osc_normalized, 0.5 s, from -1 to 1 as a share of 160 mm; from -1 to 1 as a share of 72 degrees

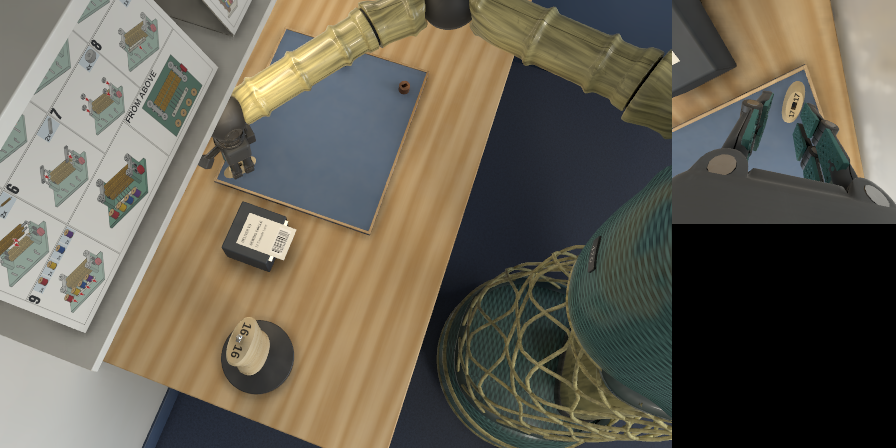R 920 -91 96, 6 -5 -100, 72 -69 8, 39. Base. Camera 527 401 1369, 10 -31 -95, -95 -30 0

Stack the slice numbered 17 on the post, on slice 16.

[0.085, -0.107, -0.123, -0.006, -0.005, 0.033, 0.31, 0.000, 0.000, 0.000]
